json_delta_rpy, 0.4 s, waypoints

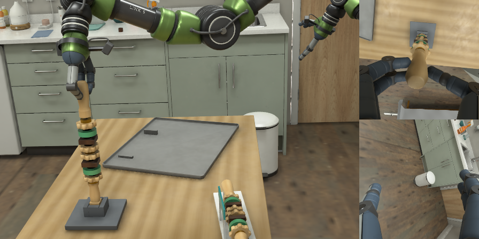R 496 -230 240, 83 -12 -54, 38 -58 72, 126, tips 0 -75 146, 12 74 147, -12 74 147. L 318 850 322, 4 -2 -100, -69 72 -5, 21, tips 0 19 129, 12 -20 130, -12 -19 130. Base. Camera -695 1393 675, 72 -59 -35, -65 -76 -6

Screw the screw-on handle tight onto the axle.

{"right": {"position": {"x": -0.1, "y": -0.6, "z": 0.0}, "rotation": {"roll": 0.0, "pitch": 0.0, "yaw": 0.1}, "thumb": {"thumb_x": 0.0, "thumb_y": 0.1, "thumb_z": 0.0}, "index": {"index_x": 0.0, "index_y": -0.1, "index_z": 0.0}, "middle": {"middle_x": 0.0, "middle_y": -0.1, "middle_z": 0.0}}, "left": {"position": {"x": -1.8, "y": 1.3, "z": 1.7}, "rotation": {"roll": 0.6, "pitch": -0.1, "yaw": -41.0}, "thumb": {"thumb_x": 0.0, "thumb_y": 0.8, "thumb_z": -0.2}, "index": {"index_x": 0.0, "index_y": -0.9, "index_z": -0.2}, "middle": {"middle_x": 0.0, "middle_y": -0.9, "middle_z": -0.2}}, "base": {"forward": 0.1, "left": -0.1, "turn_left": 0.0}}
